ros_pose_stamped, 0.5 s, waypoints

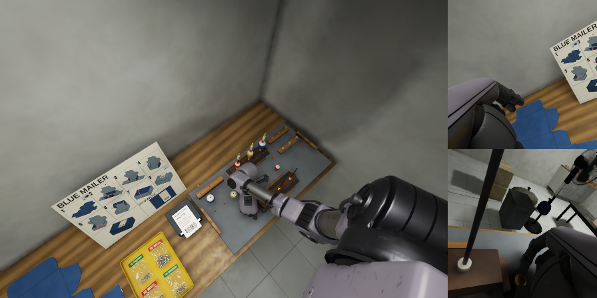R 227 -314 20, -6 -6 -100, -61 80 -2, 4, tips 15 32 108, 22 59 109, 5 44 70, -11 40 62, -27 38 56. L 450 340 395, 0 0 -100, -100 0 0, 96, tips 15 12 123, 26 -105 124, 5 -106 125, -16 -106 122, -40 -102 103. Base. Head -54 60. Camera 199 -54 987, 29 -40 -87, -81 -58 0
right_pose: {position: {x: 0.2269, y: -0.3139, z: 0.0195}, orientation: {x: 0.319, y: -0.947, z: 0.022, w: 0.037}}
right_gripper: {position: 0.0041}
right_thumb: {thumb_x: 0.0153, thumb_y: 0.0322, thumb_z: 0.1080}
right_index: {index_x: 0.0220, index_y: 0.0591, index_z: 0.1092}
right_middle: {middle_x: 0.0050, middle_y: 0.0435, middle_z: 0.0695}
right_ring: {ring_x: -0.0114, ring_y: 0.0403, ring_z: 0.0623}
right_little: {little_x: -0.0272, little_y: 0.0381, little_z: 0.0558}
left_pose: {position: {x: 0.4498, y: 0.3402, z: 0.3954}, orientation: {x: -0.707, y: 0.707, z: 0.000, w: 0.000}}
left_gripper: {position: 0.0960}
left_thumb: {thumb_x: 0.0150, thumb_y: 0.0120, thumb_z: 0.1231}
left_index: {index_x: 0.0259, index_y: -0.1054, index_z: 0.1244}
left_middle: {middle_x: 0.0050, middle_y: -0.1062, middle_z: 0.1253}
left_ring: {ring_x: -0.0161, ring_y: -0.1063, ring_z: 0.1217}
left_little: {little_x: -0.0397, little_y: -0.1020, little_z: 0.1032}
base: {forward: 0.0000, left: 0.0000, turn_left: 0.000}
head: {pan: -0.948, tilt: 1.052}

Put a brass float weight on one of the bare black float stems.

right_pose: {position: {x: 0.2209, y: -0.3393, z: 0.1481}, orientation: {x: 0.154, y: -0.987, z: 0.018, w: 0.041}}
right_gripper: {position: 0.0018}
right_thumb: {thumb_x: 0.0157, thumb_y: 0.0340, thumb_z: 0.1075}
right_index: {index_x: 0.0223, index_y: 0.0582, index_z: 0.1090}
right_middle: {middle_x: 0.0050, middle_y: 0.0435, middle_z: 0.0701}
right_ring: {ring_x: -0.0114, ring_y: 0.0403, ring_z: 0.0622}
right_little: {little_x: -0.0272, little_y: 0.0381, little_z: 0.0557}
left_pose: {position: {x: 0.4495, y: 0.3400, z: 0.3956}, orientation: {x: -0.707, y: 0.707, z: 0.000, w: 0.000}}
left_thumb: {thumb_x: 0.0150, thumb_y: 0.0119, thumb_z: 0.1231}
base: {forward: 0.0001, left: 0.0002, turn_left: 0.000}
